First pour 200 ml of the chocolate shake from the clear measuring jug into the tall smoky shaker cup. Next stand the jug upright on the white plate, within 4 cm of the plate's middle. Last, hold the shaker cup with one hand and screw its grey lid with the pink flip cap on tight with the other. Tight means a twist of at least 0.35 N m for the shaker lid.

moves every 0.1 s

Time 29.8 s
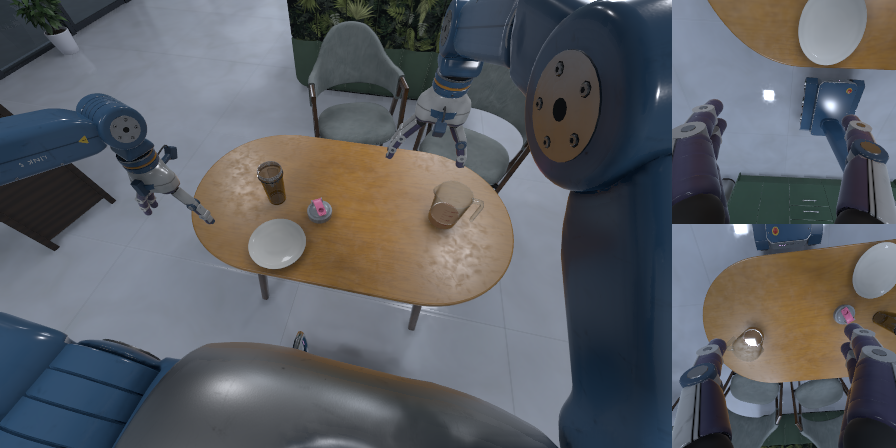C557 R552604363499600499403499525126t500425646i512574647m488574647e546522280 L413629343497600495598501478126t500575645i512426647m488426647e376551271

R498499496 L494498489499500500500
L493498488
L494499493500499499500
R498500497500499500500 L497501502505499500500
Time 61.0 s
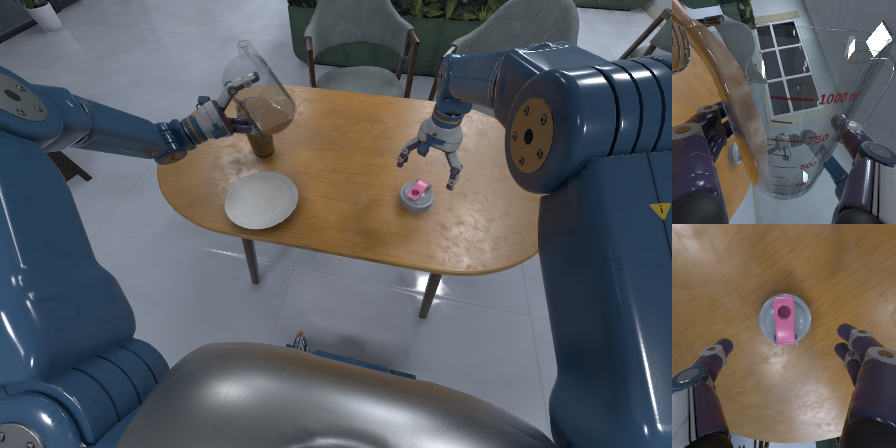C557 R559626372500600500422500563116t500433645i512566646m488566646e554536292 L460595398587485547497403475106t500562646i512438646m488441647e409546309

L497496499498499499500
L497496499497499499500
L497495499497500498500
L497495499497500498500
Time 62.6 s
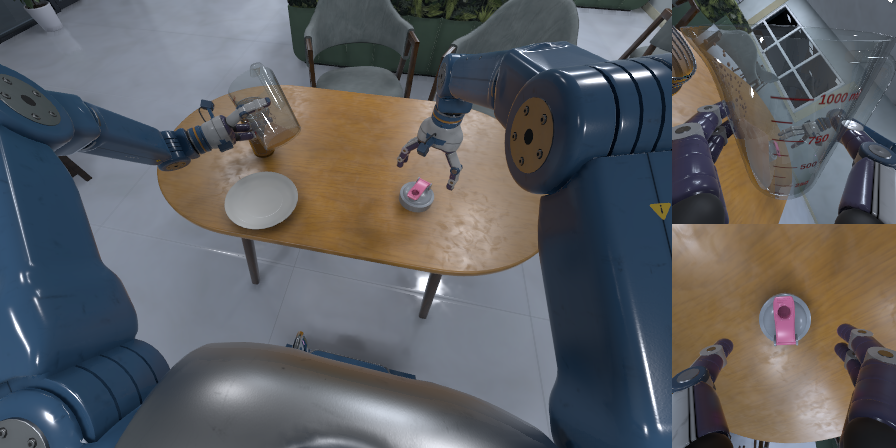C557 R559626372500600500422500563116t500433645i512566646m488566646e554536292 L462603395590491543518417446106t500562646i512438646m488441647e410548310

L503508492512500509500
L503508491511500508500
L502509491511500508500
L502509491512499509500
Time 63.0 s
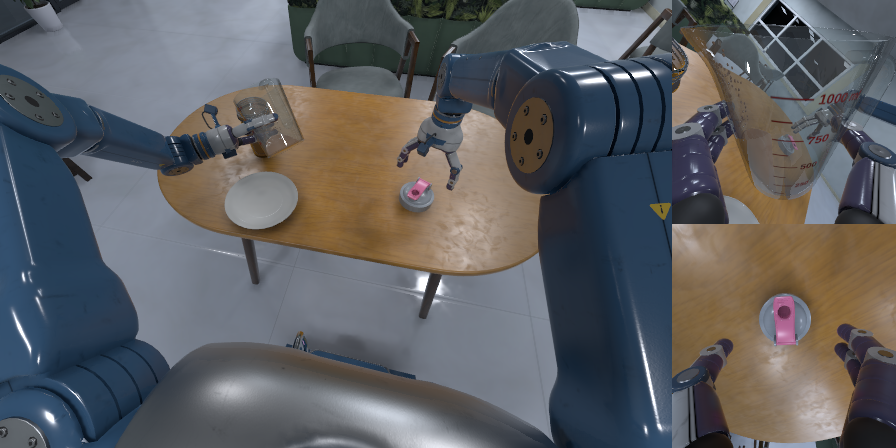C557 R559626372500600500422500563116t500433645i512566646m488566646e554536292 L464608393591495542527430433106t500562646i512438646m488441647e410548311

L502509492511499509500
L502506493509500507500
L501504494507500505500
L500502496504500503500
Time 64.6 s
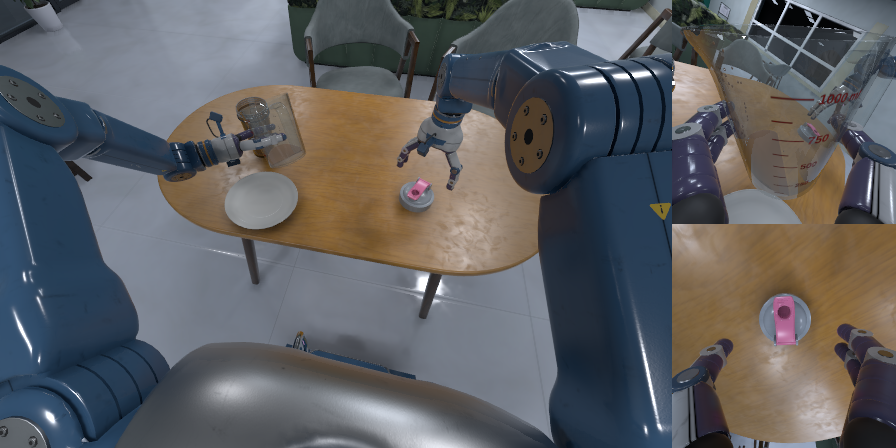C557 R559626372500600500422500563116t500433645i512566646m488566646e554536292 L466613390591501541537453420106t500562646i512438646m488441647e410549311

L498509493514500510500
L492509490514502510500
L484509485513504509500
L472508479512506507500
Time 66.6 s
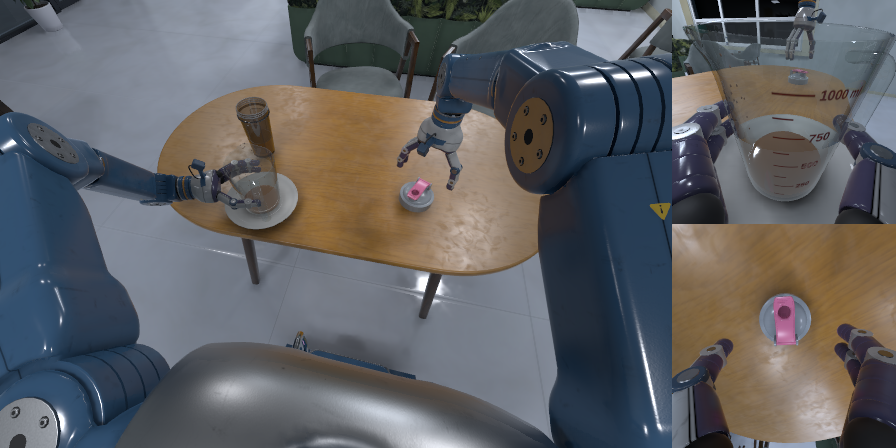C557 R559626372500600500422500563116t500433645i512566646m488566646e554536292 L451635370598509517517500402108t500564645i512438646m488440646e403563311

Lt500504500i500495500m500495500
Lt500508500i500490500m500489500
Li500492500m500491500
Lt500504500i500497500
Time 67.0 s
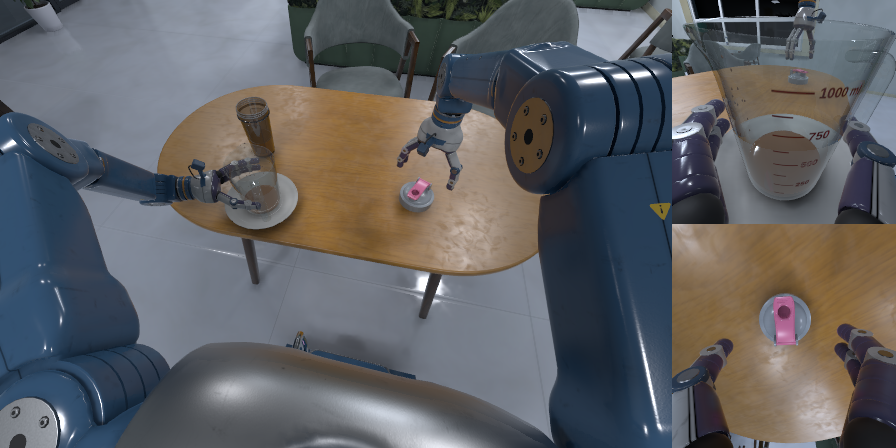C557 R559626372500600500422500563116t500433645i512566646m488566646e554536292 L451635370598509517517500402126t500572645i512428646m488430646e403563310

Lm500499500
hold
Lt500499500
hold
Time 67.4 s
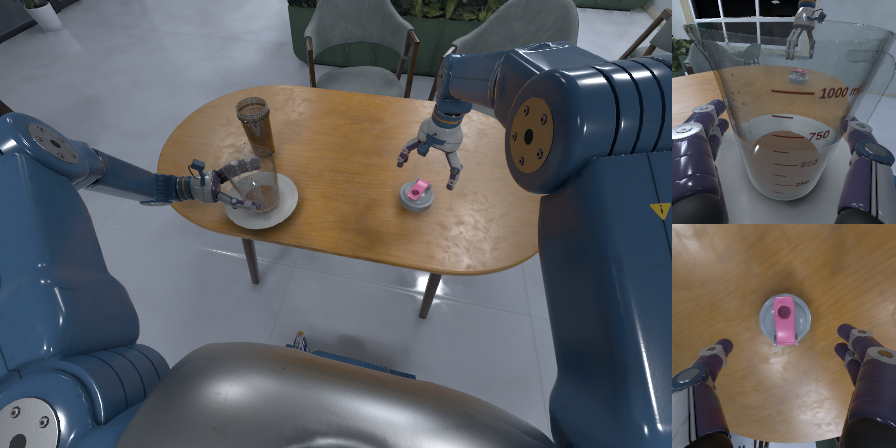C557 R559626372500600500422500563116t500433645i512566646m488566646e554536292 L451635370598509517517500402126t500572645i512429646m488429646e403563310

hold
R499507497 L494497497
R498516497 L487496496
R498528496500499500500 L475493494
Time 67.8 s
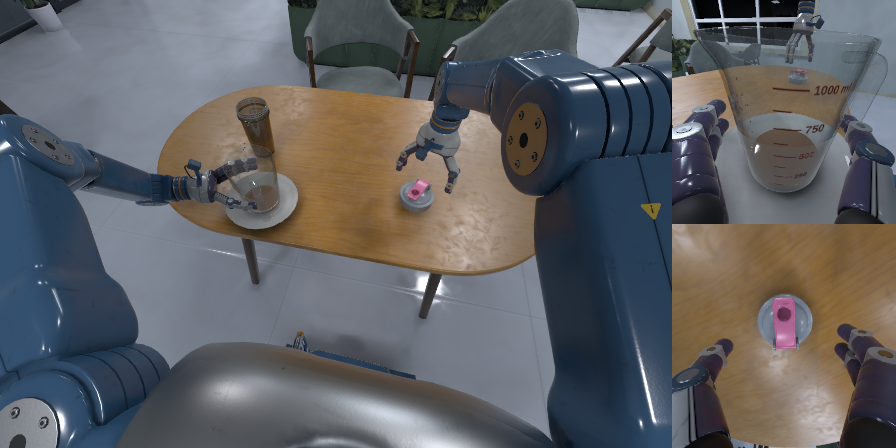C557 R559630372500600500422500563116t500433645i512566646m488566646e554538293 L448634370598509517517500402126t500572645i512429646m488429646e401563310

R498534496t500502500i500499500m500499500 L464491492i500501500m500501500
R498536496i500498500m500498500 L453489491
R498530497501499500500t500504500i500496500m500496500 L448488492500498500500t500498500m500501500
R499524496t500504501i500497501m500497501 L448490498500495500500t500495501i500503501m500503501
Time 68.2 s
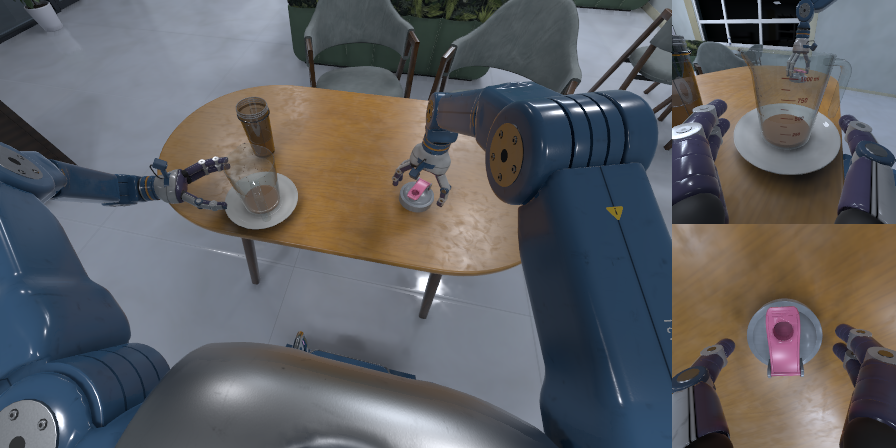C557 R559644372500600499421501562110t500436645i512563646m488563646e555545296 L429631367598509519519500402124t500571645i512430646m488430647e393565303

R499517496t500502500i500498500m500498500 L453492507500492500500t500495500i500505500m500505500
R499512497t500503501i500497501m500496501 L465497521500487500500t500497501i500503501m500503501
R499508497t500502500i500496500m500496500 L480501535501481499500t500498500i500503500m500503500
R499504497t500510500i500489500m500489500 L499506546501477498500t500497500i500503500m500503500
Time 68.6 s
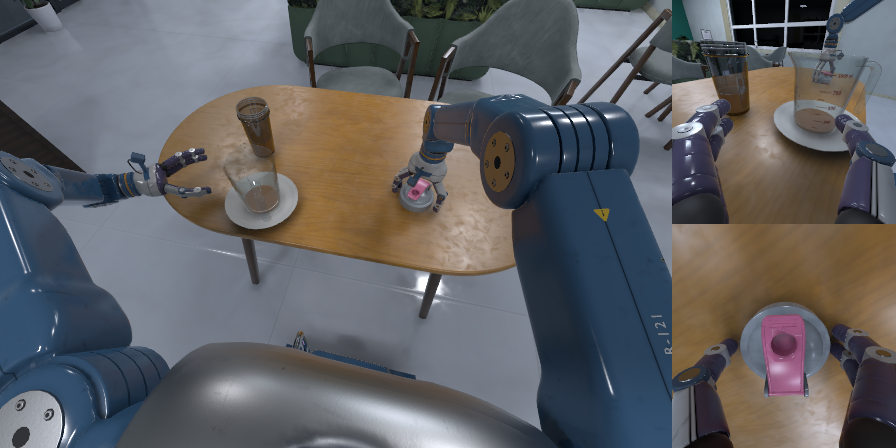C557 R559649372500600500421500562103t500439646i512560647m488560647e555548298 L417631379592508538538500408115t500567646i512434647m488434647e392570302

Ri500489500m500489500 L514508550501476498500t500498500i500502500m500502500
Rt500509500i500489500m500489500 L522508548501477499500t500498499i500502499m500502499
Rt500506500i500488500m500488500 L524508541500480500500t500498500i500502500m500502500
Rt500493500i500488500m500501500 L519506530500485500500t500499500i500501500m500501500
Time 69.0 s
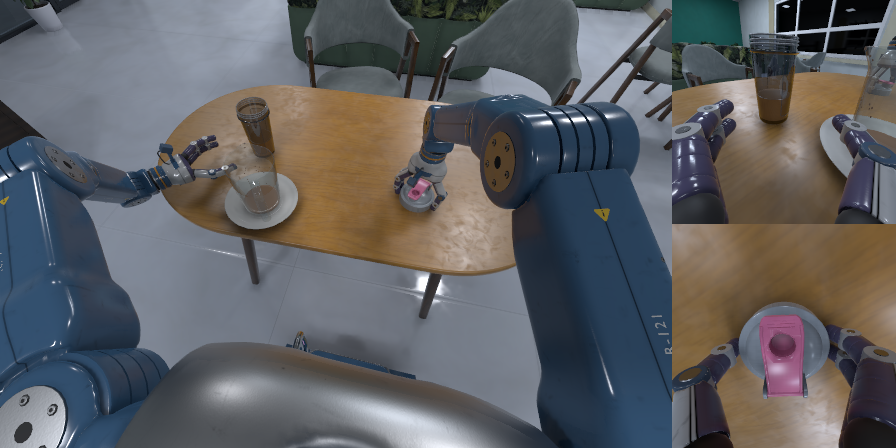C557 R559649372500600500421500562087t500446646i512550647m488551647e555548298 L424635399578506562562500422109t500564646i512437647m488437647e400570309

Rt500497500i500499500m500499500 L513503518500491500500t500497501i500503501m500503501
Rt500504500i500499500m500497500 L506501507500495500500t500501500i500499500m500500499
Rt500513501i500499500m500492500
Ri500498500 Lm500499499
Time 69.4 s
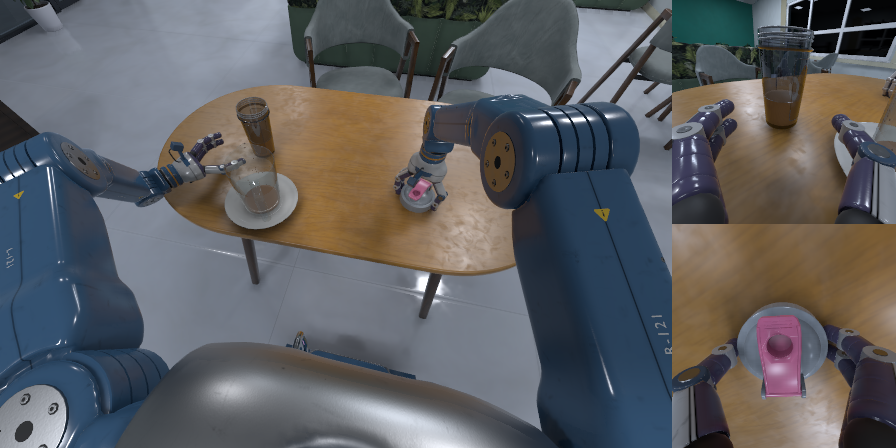C557 R559649372500600500421500562087t500446646i512549647m488550647e555548298 L426636403574506567567500426109t500564646i512437647m488438646e403570312

Rt500514500i500491500m500488500 Lm500499500
Ri500490500 L500498497
hold
L503498501
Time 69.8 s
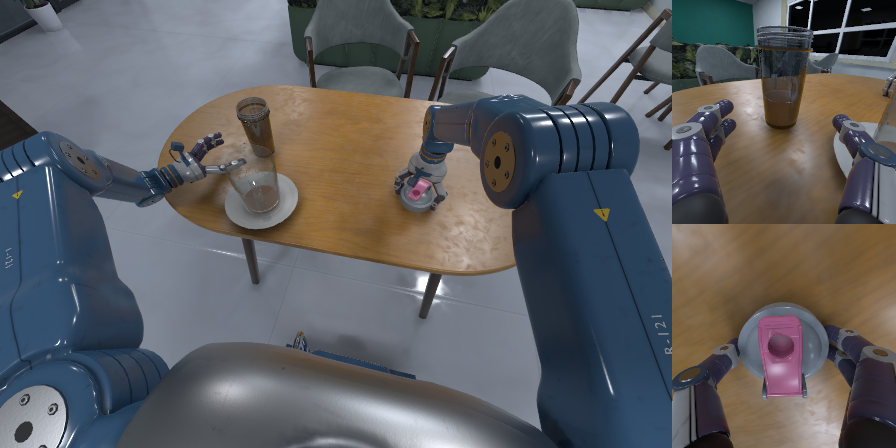C557 R559649372500600500421500562085t500447646i512549646m488550647e555548298 L427636402574506567567500426110t500564646i512437647m488437646e403570312

L508498506
L516499514
L523501520
L528501523t500496500i500502500m500503500
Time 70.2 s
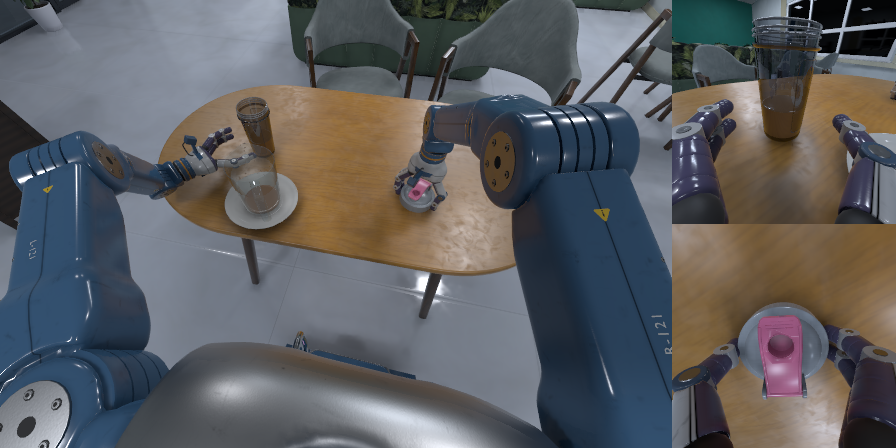C557 R559649372500600500421500562085t500447646i512549646m488550647e555548298 L433636409574506567567500425110t500564646i512437647m488437646e410572316

L526501521t500485502i500510502m500511502
L522500518t500495500i500504500m500505500
L517499512i500503500m500504500
L512498508t500503499i500501499
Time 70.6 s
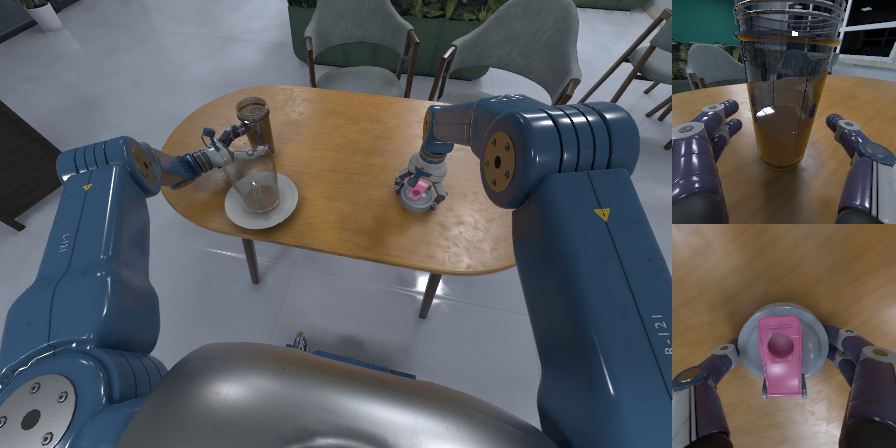C557 R559649372500600500421500562085t500447646i512549646m488550647e555548298 L443637418575506566567500425097t500558646i512442647m488444647e418577320

L508499504t500501499
L505499501t500496500i500504500m500505500
Lt500483501i500513501m500514501
Lt500500499i500500499m500499500
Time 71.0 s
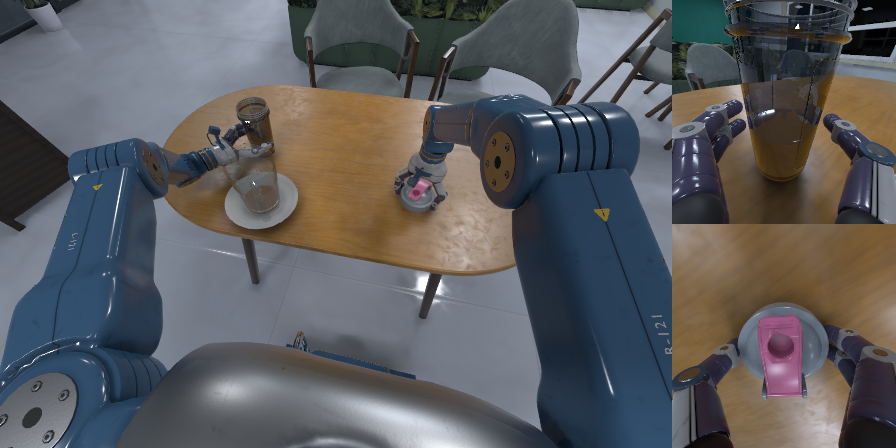C557 R559649372500600500421500562085t500447646i512549646m488550647e555548298 L445638420574506567567500426082t500550646i512450648m488451647e420578321

Lt500504499i500497499
Lt500497499i500506499m500508499
Lt500491500i500511500m500510499
Lt500488500i500512500
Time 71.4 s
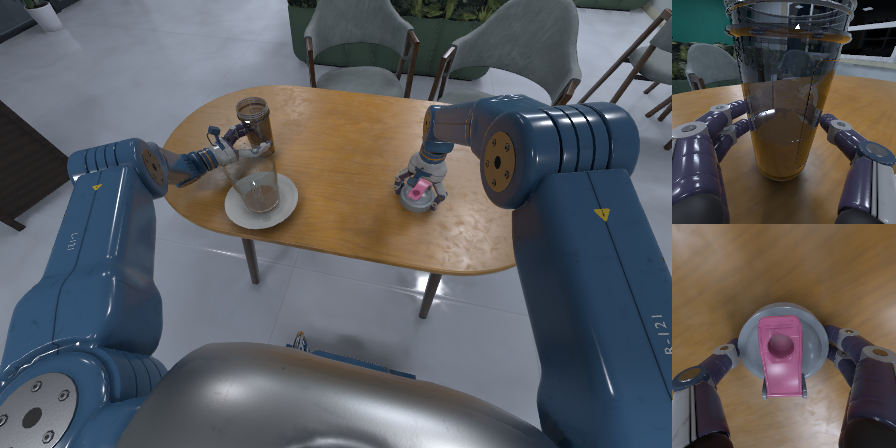C557 R559649372500600500421500562085t500447646i512549646m488550647e555548298 L445637419574506567567500426075t500547646i512455647m488456647e420578321

Lt500490500i500512500m500512500
Lt500494500i500499500m500512500
Lt500507500i500501500m500501500
Lt500491499i500510499m500508499
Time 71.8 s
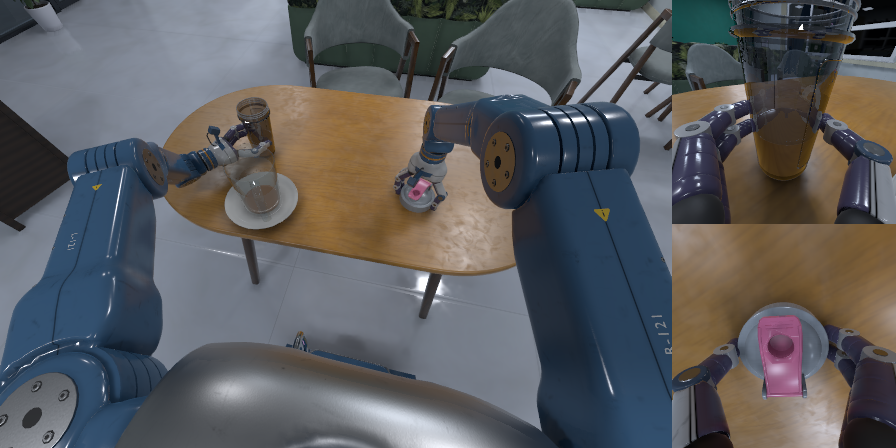C557 R559649372500600500421500562085t500447646i512549646m488550647e555548298 L445637420574506567567500426070t500545646i512457647m488460647e420578321

Lt500475496i500522497m500518497
Lt500464491i500529493m500528493
Li500527494
Lt500462489i500532492m500532492
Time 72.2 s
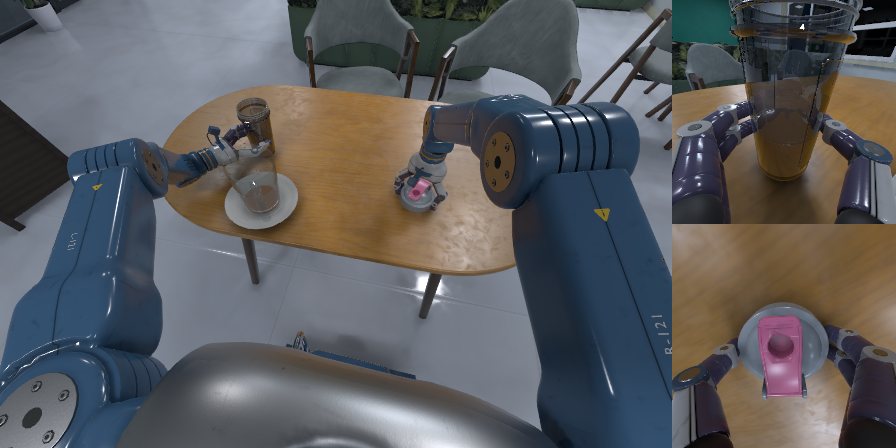C557 R559649372500600500421500562085t500447646i512549646m488550647e555548298 L445638419574506567567500426065t500544645i512461646m488462646e420578321

hold
hold
hold
hold
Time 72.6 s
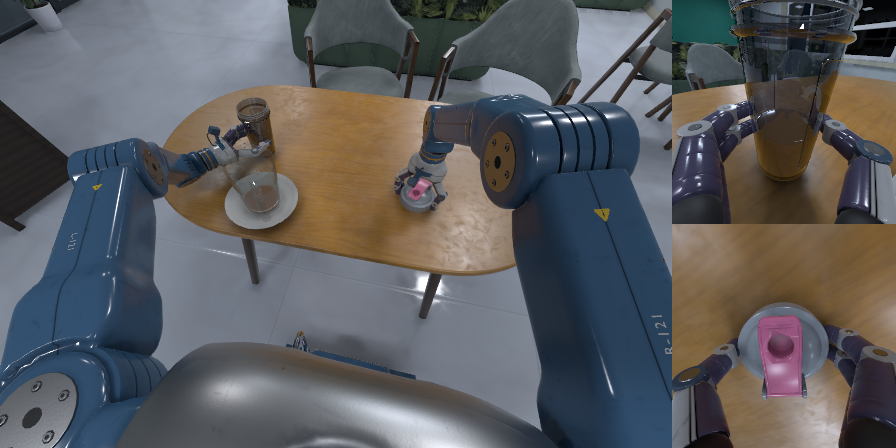C557 R559649372500600500421500562085t500447646i512549646m488550647e555548298 L445638419574506567567500426065t500543645i512461646m488462646e420578321

L499498497
hold
hold
hold
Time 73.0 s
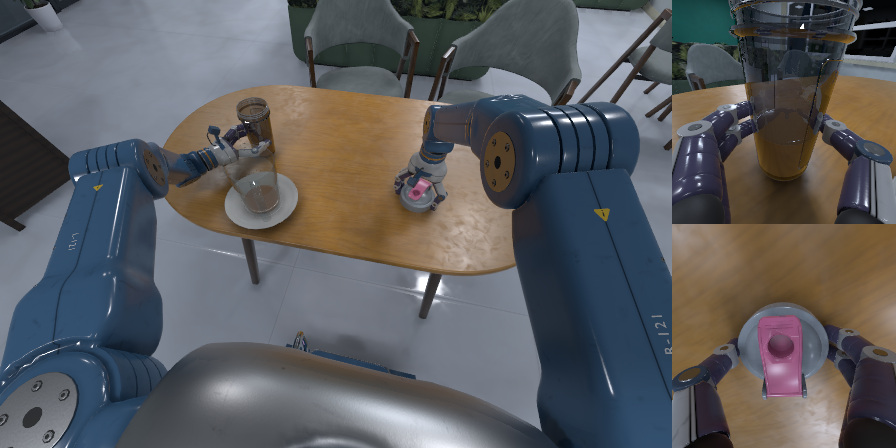C557 R559649372500600500421500562085t500447646i512549646m488550647e555548298 L445638420574506567567500426065t500543645i512461646m488462646e420579321

R499495497 L500494497
R499490497500499500500 L500490496
R500482496500498500500 L502480495500501500500
R502475495500497500500 L506470493
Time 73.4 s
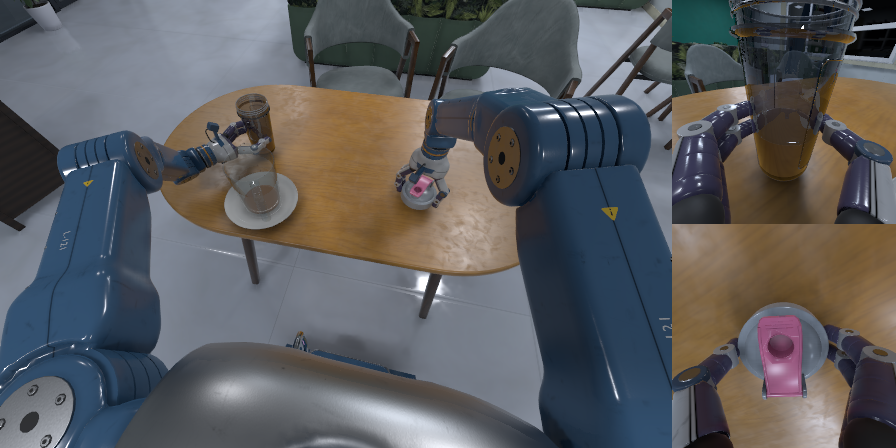C557 R560645371500600500420501561085t500447646i512549646m488550647e555546296 L446633419575506566566499425065t500543645i512461646m488462646e420575320

R507471494500493501500 L513460491500502501500
R513471492500489501500 L520455489500504501500
R518475491500485500500 L526454487500506500500
R522477490500482500500 L530455485500507500500
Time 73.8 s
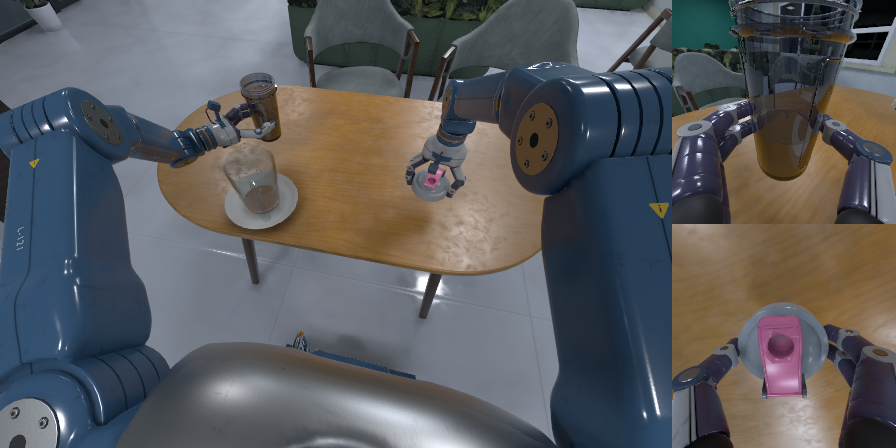C557 R565635370500600500412500547085t500447646i512549646m488550647e557539294 L455617416579506562562499421065t500543645i512461646m488462646e417558318

R523479490500481500500 L534456484500507500500
R524479490500480500500 L536457483501507500500
R524480490500481500500 L538461482501508500500
R524480490500481500500 L539464481500508500500
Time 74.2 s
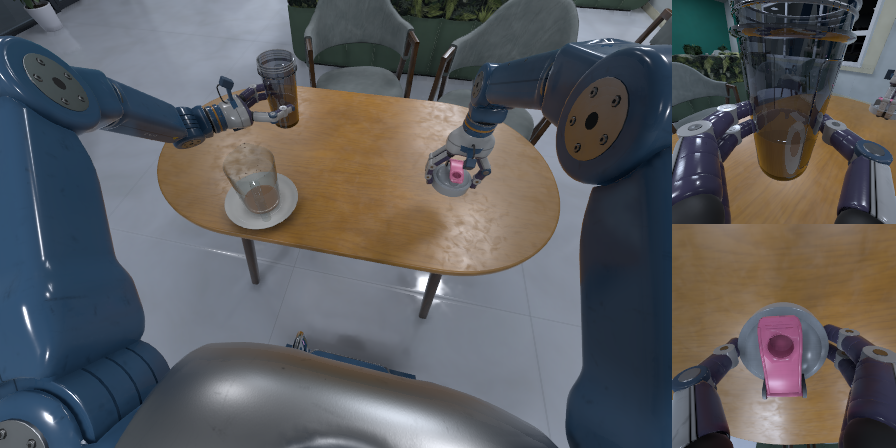C557 R576626367500600500402500521085t500447646i512549646m488550647e563533290 L471601409584505553553500415065t500543645i512461646m488462646e419544314

R523480490500481500500 L541467481500509500500
R524479490500480500500 L543470480500509500500
R524480490500480500500 L546475479500510500500
R523480490500481500500 L547479478500510500500
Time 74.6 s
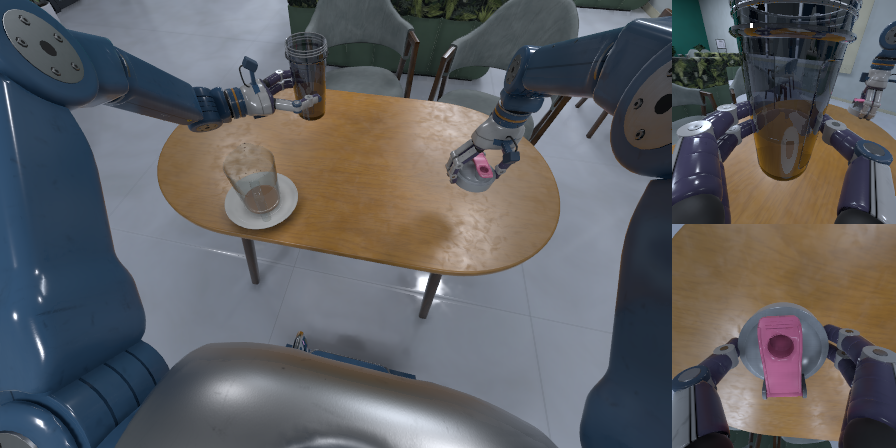C557 R586619364499600500400499493085t500447646i512549646m488550647e570528287 L489590402591506542542500409065t500543645i512461646m488462646e427534312

R520482491500482499500 L549485478500510500500
R516484493500484499500 L550490477500510500500
R510488494500486500500 L549498477501510500500
R506489496500487500500 L549504478501510500500
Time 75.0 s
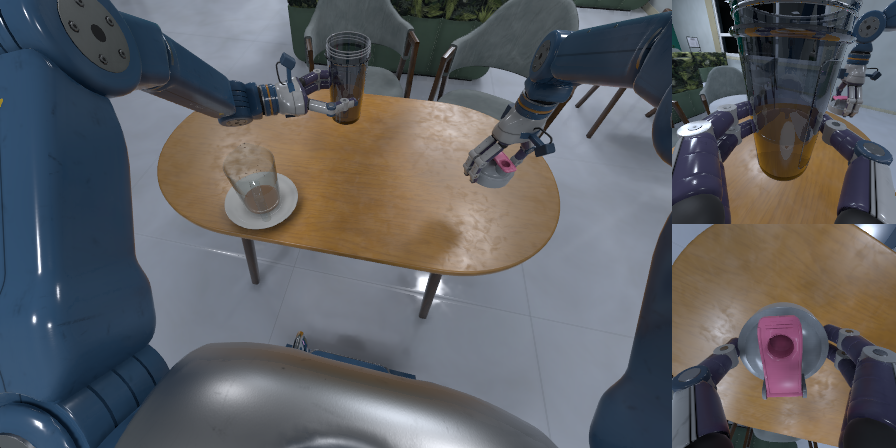C557 R592613362499600500404499471085t500447646i512549646m488550647e574525284 L510587393596506529529500404065t500543645i512461646m488462646e441529312

R504490496500488500500 L548511478500510499500
R503491497500489499500 L547515479500510499500
R502491496500489500500 L547522478500509500500
R502492496500489500500 L544525480500508500500
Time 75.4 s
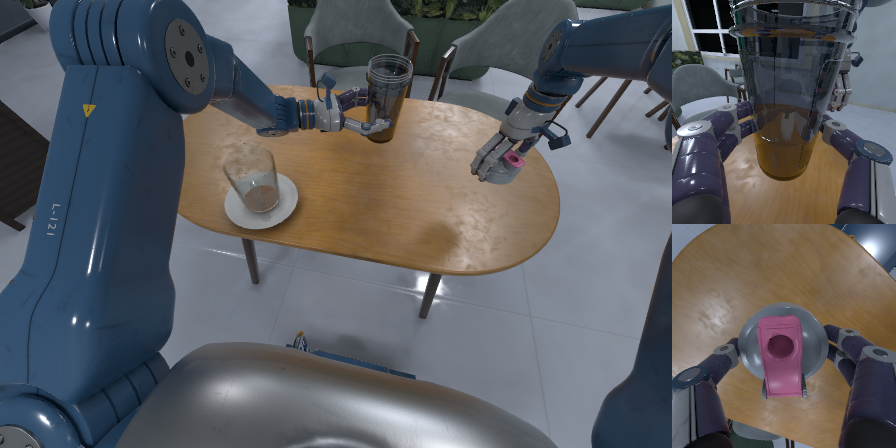C557 R593610362499600499410499456085t500447646i512549646m488550647e575524283 L530595385599506516516500401065t500543645i512461646m488462646e458533314

R503491496500489500500 L542529480500509500500
R503491496501489500500 L541532481500509499500
R503492497501489500500 L538534482500508499500
R502491497500488500500 L538537481500507500500
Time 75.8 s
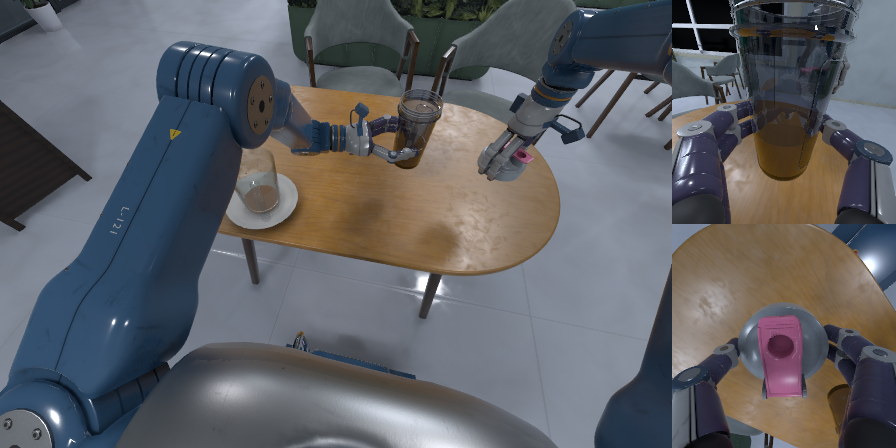C557 R595607361499600500419500442085t500447646i512549646m488550647e576523281 L547609378600506503503500400065t500543645i512461646m488462646e472544317

R502491496500488500500 L535539482501507500500
R503491496500489500500 L532541483500506500500
R503491496500489500500 L527541485500505500500
R502491497500489500500 L522537488500504500500
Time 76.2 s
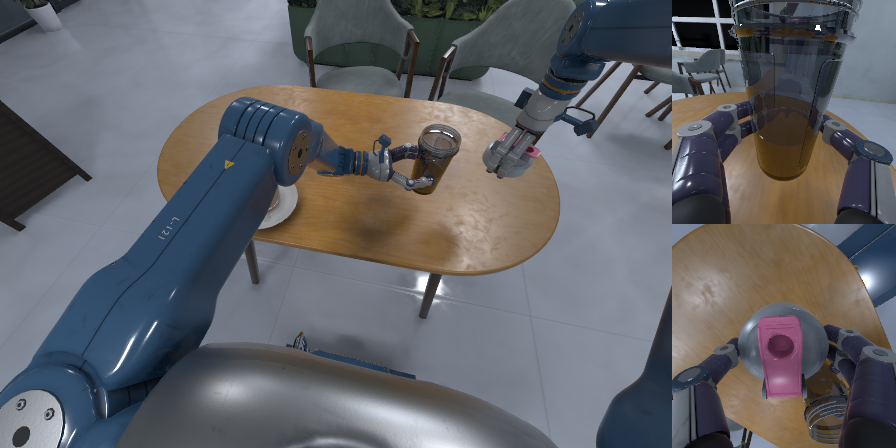C557 R596604361499600500429499429085t500447646i512549646m488550647e576522281 L560626372600506495495500400065t500543645i512461646m488462646e481561319

R501492496500489500500 L514532490500503500500
R498492497500490500500 L507526492
R490493500500492500500 L501516495
R480494503500493500500 L499509496
